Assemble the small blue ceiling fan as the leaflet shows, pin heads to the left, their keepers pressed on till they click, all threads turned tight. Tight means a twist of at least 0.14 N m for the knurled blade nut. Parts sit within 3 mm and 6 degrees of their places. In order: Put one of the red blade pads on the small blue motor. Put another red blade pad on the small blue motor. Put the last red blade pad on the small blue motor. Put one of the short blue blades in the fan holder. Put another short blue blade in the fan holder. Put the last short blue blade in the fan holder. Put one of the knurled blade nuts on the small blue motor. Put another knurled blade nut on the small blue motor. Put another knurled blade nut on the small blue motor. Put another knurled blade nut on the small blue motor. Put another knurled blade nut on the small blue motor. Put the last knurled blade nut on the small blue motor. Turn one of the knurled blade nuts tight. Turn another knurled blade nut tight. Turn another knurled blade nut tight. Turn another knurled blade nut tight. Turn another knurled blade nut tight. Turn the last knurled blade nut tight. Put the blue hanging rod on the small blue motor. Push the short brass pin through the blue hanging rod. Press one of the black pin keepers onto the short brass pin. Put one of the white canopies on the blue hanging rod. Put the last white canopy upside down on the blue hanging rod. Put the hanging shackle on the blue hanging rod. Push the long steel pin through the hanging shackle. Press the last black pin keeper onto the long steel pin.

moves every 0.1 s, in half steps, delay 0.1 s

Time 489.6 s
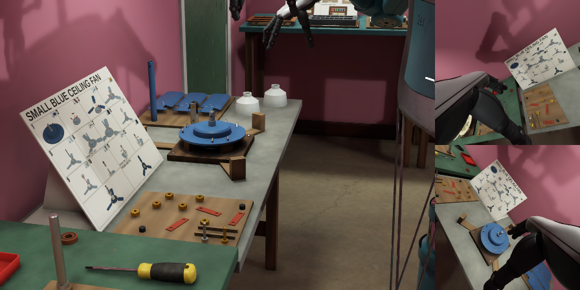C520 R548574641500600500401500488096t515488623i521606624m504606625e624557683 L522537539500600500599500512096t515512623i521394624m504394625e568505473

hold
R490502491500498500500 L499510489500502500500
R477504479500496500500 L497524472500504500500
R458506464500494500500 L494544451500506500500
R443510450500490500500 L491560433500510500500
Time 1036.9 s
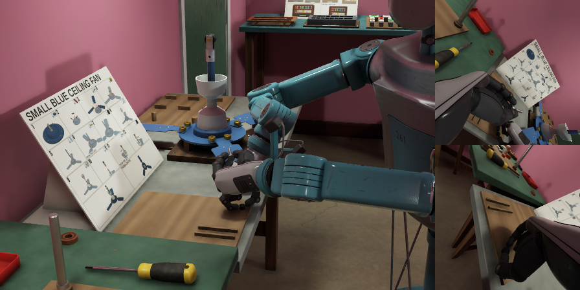C520 R510648544500600500412500452007t517531607i518562608m507544574e532611629 L504599500495502600586450506005t515465624i524445625m506445626e601593447

Rt500502500i501495500
Rt500503500i501495500
Rt500500499i500499499
Rt500502498i500498498m500500498
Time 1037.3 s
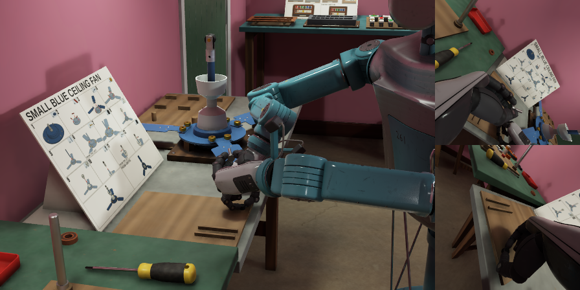C520 R510648544500600500412500452003t517533607i519557609m507544574e532611629 L504599500495502600586450506005t515465624i524445625m506445626e601593447

Rt501503497i501497497m500500497
R500498500t501503498m500500497
R500496500t501503499i501495499m500500497
R500490500t500503499i500495498m500500497
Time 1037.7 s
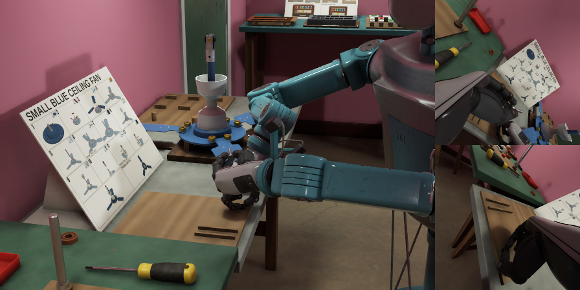C520 R510648544500600500412500452002t518534606i519558607m507544571e532611629 L504599500495502600586450506005t515465624i524445625m506445626e601593447

R500484500m500500497e496486499
R500478500m500500497
R500476500
R500476500m500500497
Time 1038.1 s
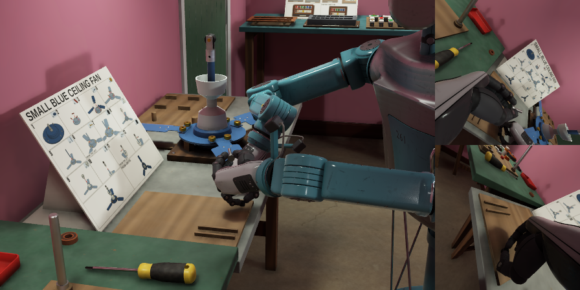C520 R510644544500600500412500452002t518533607i518557608m507544567e531608629 L504599500495502600587450506005t515465624i524445625m506445626e601592447

R500480500
R500488500m500500497
hold
hold
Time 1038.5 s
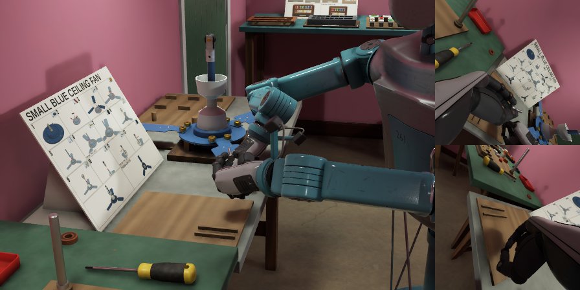C520 R510641544500600500412500452002t518533607i518557608m507544564e530607628 L504599500495502600586450506005t515465624i524445625m506445626e601592447

hold
R504480501500498500500 L508494494500496500500
R507458504500496500500 L516490486500492500500
R511434505500494500500 L524486481500488500500
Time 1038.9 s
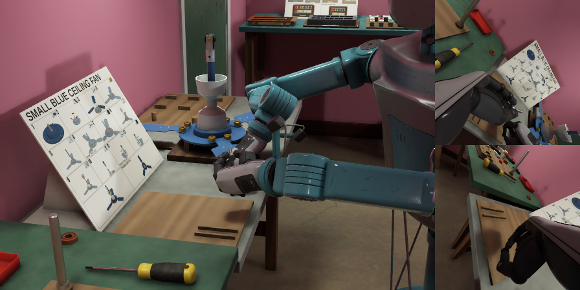C520 R511636544500600500413500451002t518533607i518557608m507544563e530605628 L505598499492502600586450508005t515465624i524445625m506445626e603592445

R514418508501492498500e487456501 L526484480502488501500
R516406508501490498500e487446501 L529480475502486501500
R518400509500490500500 L534478472502484501500
R520400510500490500500 L534478474500484500500
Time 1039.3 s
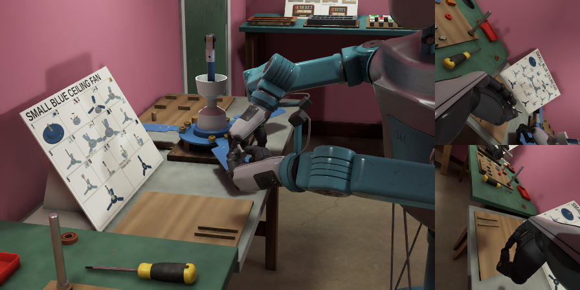C520 R514617546500600500416500445002t518533607i518557608m507544563e527595628 L511594494481501598585450517005t515465624i524445625m506445626e614589440

R520402510502488501500 L529482477500486500500
R516408508502490501500 L524484479500488500500
R514420508501492498500e497440497 L524484481502490501500
R511440505501494498500e500442508 L519488484502492501500
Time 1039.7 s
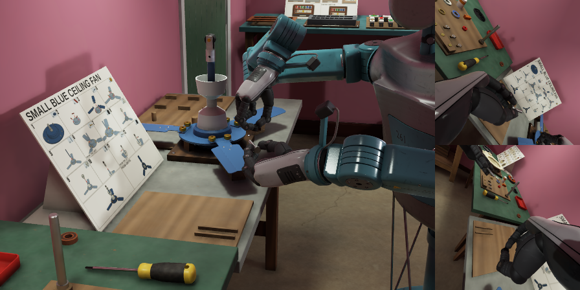C520 R518598548500600500421500439002t518533607i518557608m507544563e526583627 L517590489471500596583450525005t515465624i524445625m506445626e623586437

R507458504500496500500e502456509 L513492489501494498500
R503478503500498500500e501482502 L508494494500496500500
hold
hold
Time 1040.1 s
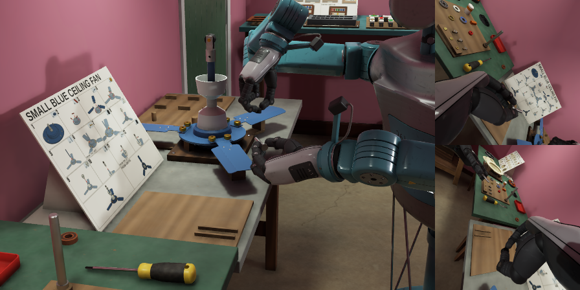C520 R519592549500600500422500438002t518533607i518557608m507544563e527578628 L519589488468500595582450528005t515465624i524445625m506445626e626585436

hold
B500500499
B500498493
R500500500 B499494481
B498490467
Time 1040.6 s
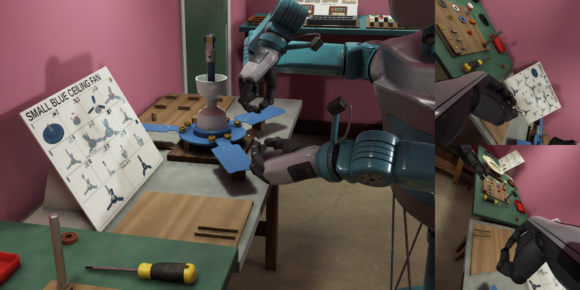C520 R519592551500600500421500439002t518533607i518557608m507544563e528578632 L517589490470500595583450526005t515465624i524445625m506445626e622585438

B497486454
B497483444
B496481436
B496480430
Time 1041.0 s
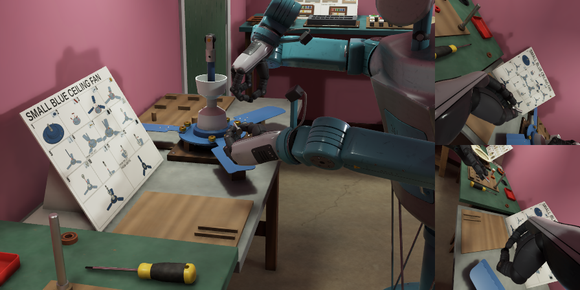C520 R515592579500600500413500451002t518533607i518557608m507544563e538578660 L504589519485500599586450513005t515465624i524445625m506445626e598585453

B496479428
B496479428
B496480431
L502500501500498500500 B496481437
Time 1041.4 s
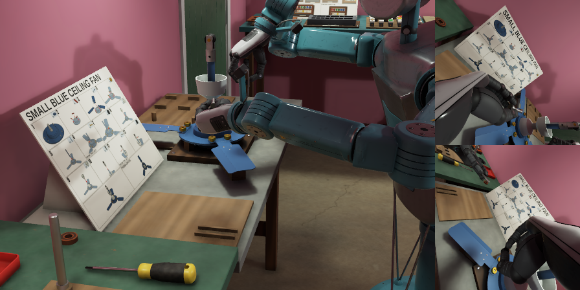C520 R518592620500600500404500472002t518533607i518557608m507544563e558578694 L494589564507500600586450494005t515465624i524445625m506445626e571585478

B496483445
L501500498 B497487455
B498491467
B499495481
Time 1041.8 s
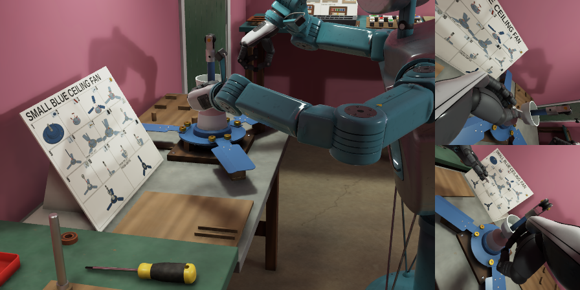C520 R526592648500600500401500488002t518533607i518557608m507544563e575578713 L493589597522500598585450481005t515465624i524445625m506445626e557585498

hold
hold
hold
hold
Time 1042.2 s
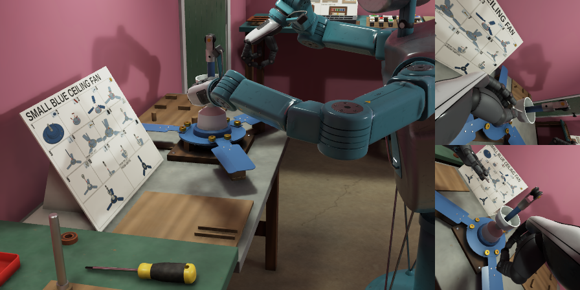C520 R527592651500600500401500490002t518533607i518557608m507544563e576578714 L493589600524500597584450479005t515465624i524445625m506445626e556585499

hold
hold
R491496504487502501500 L498496508
R481492507473504501500 L495492517
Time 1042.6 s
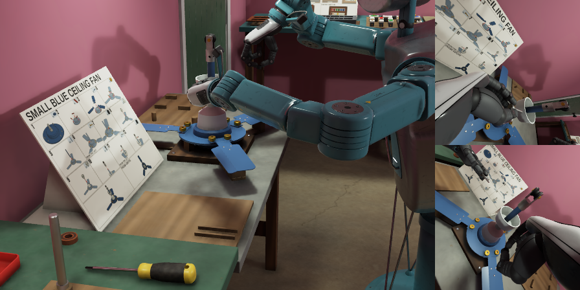C520 R527592651500600499401500490002t518533607i518557608m507544563e576579715 L493589600524500597584450479005t515465624i524445625m506445626e556585499

R470488513456506503500 L492490521498500501500
R463488513445506504500 L492490521
R459488516438508506500 L491486527498502499500
R454488517433508509500 L489484534496502499500
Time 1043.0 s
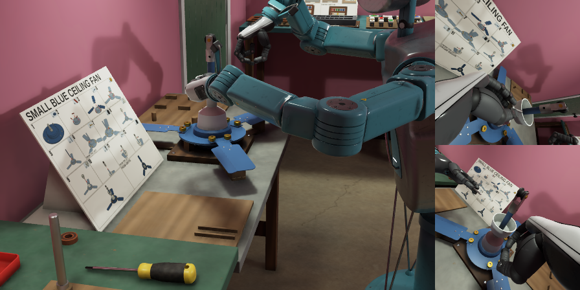C520 R520589652498594466400496495002t518533607i518557608m507544563e581589720 L492587605524501597584450480005t515465624i524445625m506445626e552584503

R454488517431508511500 L488482538496502501500
R455490515432508513500 L488484538
R455492513434510516500 L488486536498500501500
R456492511433510517500e527576493 L491488535498500501500
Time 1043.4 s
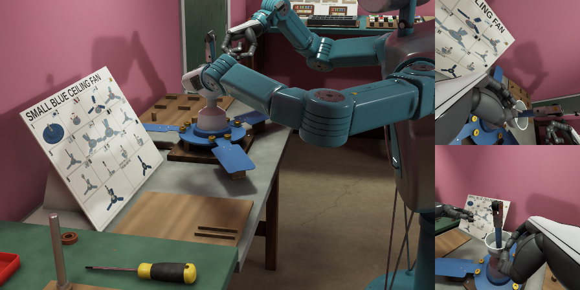C520 R510586654488566426401488505002t518533607i518557608m507544563e587605722 L489583613526503597584450479005t515465624i524445625m506445626e547581509

R456492509433508519500 L493486535498500501500
R457494507435508520500 L493488533
R460496502443508518500 L497492526498500499500
R465496493455508515500 L501498519
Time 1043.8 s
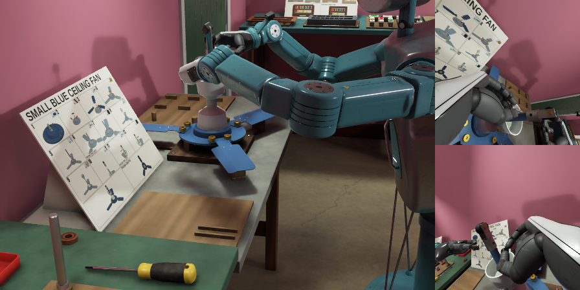C520 R500582656477522405404481519002t518533607i518557608m507544563e590620716 L488581620526505596584450480005t515465624i524445625m506445626e543579515

R476498481473504509500 L504500516
R487500472488502505500 L505500514
R495498478 L504500509
R498500491
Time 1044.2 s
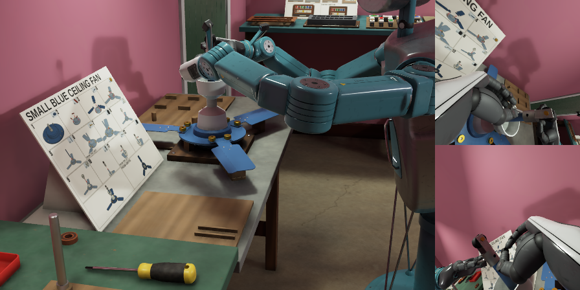C520 R495581651474504404405479525002t518533607i518557608m507544563e589625710 L488581623526506596584450480005t515465624i524445625m506445626e543578516

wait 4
R501500498
hold
L501498498m499508496
hold
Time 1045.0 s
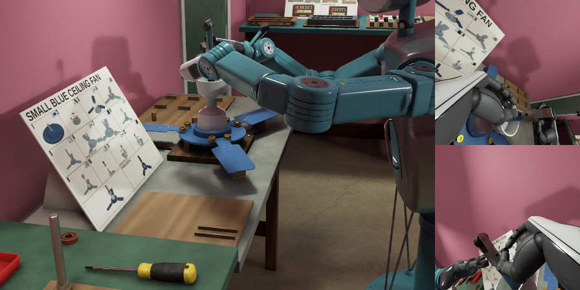C520 R495581651474505404405479525002t518533607i518557608m507544563e589625710 L488581623526506596584450480005t515465624i524445625m506445626e543578516

hold
hold
L502502509502502501500t500490497i499504499
L504502518t500492497i499503499m501506497
